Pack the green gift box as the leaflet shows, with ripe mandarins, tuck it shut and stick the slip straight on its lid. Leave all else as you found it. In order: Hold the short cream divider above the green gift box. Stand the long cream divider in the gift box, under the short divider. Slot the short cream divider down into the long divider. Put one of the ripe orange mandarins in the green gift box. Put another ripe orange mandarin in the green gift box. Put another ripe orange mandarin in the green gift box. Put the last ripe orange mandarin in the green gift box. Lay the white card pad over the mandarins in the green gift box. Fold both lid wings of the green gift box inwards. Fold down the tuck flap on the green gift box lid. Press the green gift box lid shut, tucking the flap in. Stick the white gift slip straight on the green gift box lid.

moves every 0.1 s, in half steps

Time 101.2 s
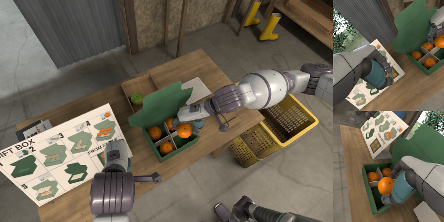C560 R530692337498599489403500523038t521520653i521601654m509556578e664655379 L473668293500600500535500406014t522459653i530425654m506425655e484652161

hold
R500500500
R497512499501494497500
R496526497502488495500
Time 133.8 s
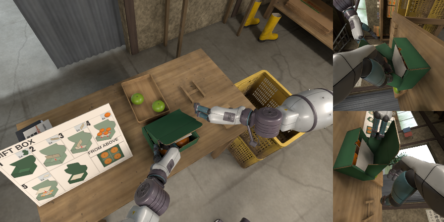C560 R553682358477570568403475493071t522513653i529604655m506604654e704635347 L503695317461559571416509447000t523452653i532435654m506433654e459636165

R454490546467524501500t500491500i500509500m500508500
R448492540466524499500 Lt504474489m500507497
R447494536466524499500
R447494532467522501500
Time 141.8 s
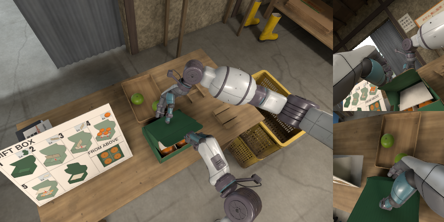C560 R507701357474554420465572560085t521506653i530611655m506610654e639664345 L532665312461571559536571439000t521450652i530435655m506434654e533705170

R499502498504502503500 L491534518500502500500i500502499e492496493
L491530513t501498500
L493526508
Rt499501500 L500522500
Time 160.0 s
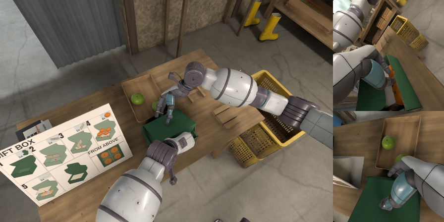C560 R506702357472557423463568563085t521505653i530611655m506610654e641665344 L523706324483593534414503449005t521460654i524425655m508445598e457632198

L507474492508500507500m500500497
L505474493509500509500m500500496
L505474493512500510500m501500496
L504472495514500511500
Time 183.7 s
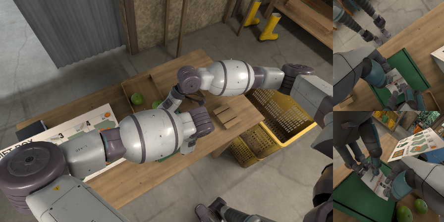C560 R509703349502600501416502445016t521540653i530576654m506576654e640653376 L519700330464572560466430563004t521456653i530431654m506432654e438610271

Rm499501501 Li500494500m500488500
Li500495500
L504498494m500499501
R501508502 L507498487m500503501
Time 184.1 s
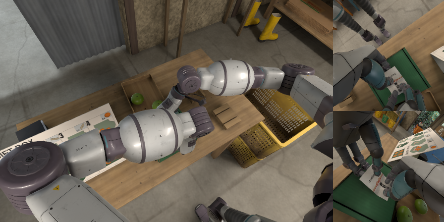C560 R509703349502600501416502445016t521540654i530576654m505576655e640653376 L519700331464572560466430563017t521459653i530424654m506421654e438610271

L511496481
R501506502m500502501 L511498481i500501501
Rm501502501 L511498481
L512498480i500501500
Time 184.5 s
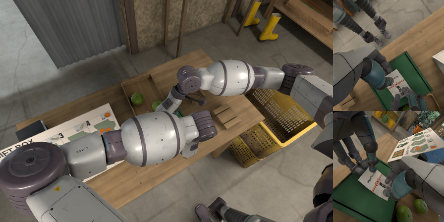C560 R509703349502600501416502445016t522540654i530576654m505576655e640653376 L521699326464572560466430563015t521460653i530424655m506424655e438611271

Rt500498500 L511498486
R502508499t499498500 L505500493
hold
hold
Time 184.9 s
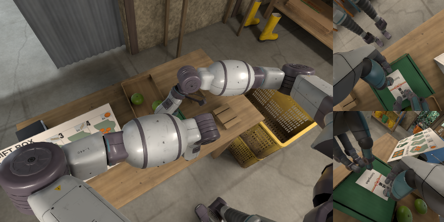C560 R509703349501600501416502445016t522540653i530576654m506576655e640653376 L522699324464572560466430563015t521460653i530424655m506424655e438611271

hold
L487486488495498498500t500504500i500496500m500496500
R502506499 L472472476488494495500t500508500i500493500m500492500
R500498500 L454454463481490489500t500510500i500490500m500490500
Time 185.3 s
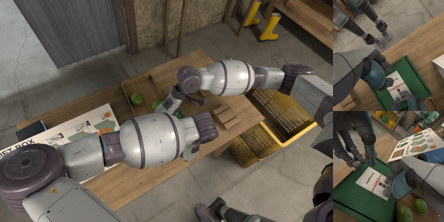C560 R509703349501600501416501445017t521539653i530576654m506576654e640653376 L520696322464574557464433565023t521463653i530420654m506420655e436609269

R503492496t499500500 L444446452476490488500t500511500i500489500m500489500
R510488484t500501499 L434438446476490488500t500510500i500490500m500490500e452446419
R518490469m500500499 L432438442478492489500e454446411
R525500460t500501500m500499499 L435440443484496490500e459452406
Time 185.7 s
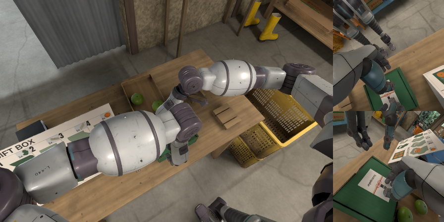C560 R511701347502600501416502445017t521540653i530576654m506578655e642652376 L508685311468585542455447572047t521475653i530408655m506408655e426600253

R525508460 L440444443487500493500e465458410
R516514474 L451456453491502496500
R506516490 L462468465494500496500
L480484483
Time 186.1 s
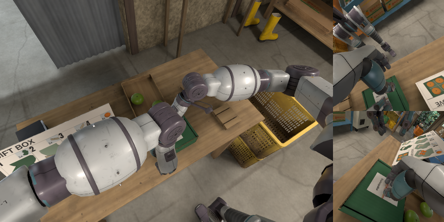C560 R514703341502600501416502445016t521540653i530576654m506577654e644653375 L499676301472589537453454575049t521477653i530407655m506407655e421593237

L491494496498500501500
R499498503i499501500
R502490499
R509486487
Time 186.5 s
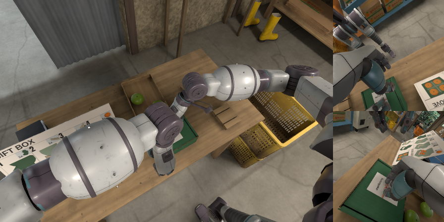C560 R514703341502600501416502445016t521540653i530576654m506577654e644653375 L497675301472589536453454575049t521477653i530407655m506407655e420593236

R518488469
R524500459
R524508459
R515514477
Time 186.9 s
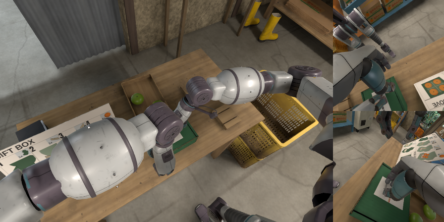C560 R518702334502600501416502445017t521540653i529576654m506577654e647653374 L497675300472589536453454575049t521477653i530407655m506407655e420592236

R506516490
hold
R500502500
R501480502
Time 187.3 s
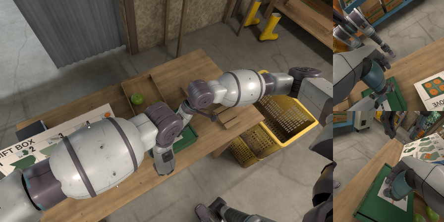C560 R519704333502600501416502445016t521540653i529576654m506576654e648654373 L497675301472589536453454575049t521477653i530407655m506407655e420592236

R502456504t500498500i501502501m500503501
R515432512t500494500i500506500m500506500
R536426522500500500500t500491500i500508500m500509500
R559428542t500490500i500510500m500510500
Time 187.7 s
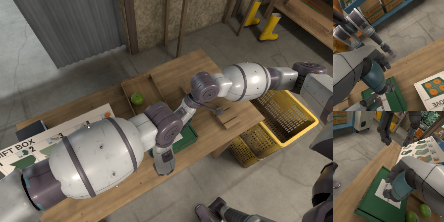C560 R522692335501600501416502445028t521534653i530582654m506582654e651648376 L497675301472589536453454575049t521477653i530407655m506407655e420592236

R576434556t500489500i500511500m500510500
R585442565t500492500i500508500m500507500
R582450564m500504500
R568462553
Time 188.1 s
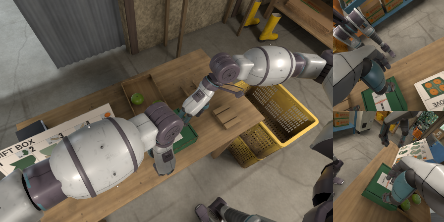C560 R538680347501600501416501445049t521524653i530593655m506593655e669633376 L498675301472589536453454575049t521477653i530407655m506407655e420592236

R549472538
R524484521
R509494509
hold
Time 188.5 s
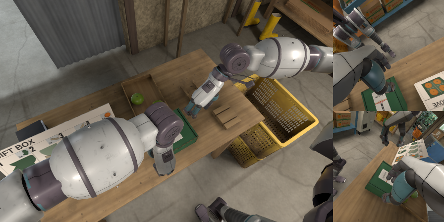C560 R544676352501600501416501445049t521523653i530593655m506593655e676626375 L497675300472589536453454575049t521477653i530407655m506407655e420593236

hold
hold
hold
hold
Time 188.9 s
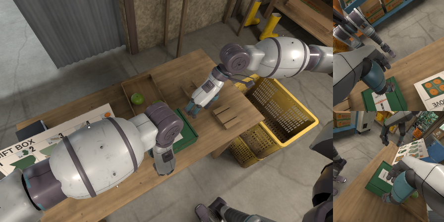C560 R544676352501600501416502445049t521523653i530593655m506593655e676626375 L497675301472589536453454575049t521477653i530407655m506407655e420592236

hold
hold
hold
hold
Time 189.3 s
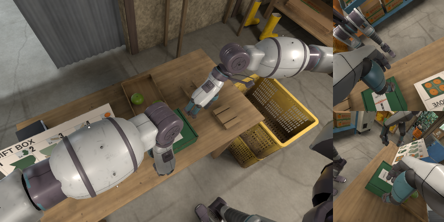C560 R544676352502600501416502445049t521523653i530593655m506593655e676626375 L497675301472589536453454575049t521477653i530407655m506407655e420592236

done
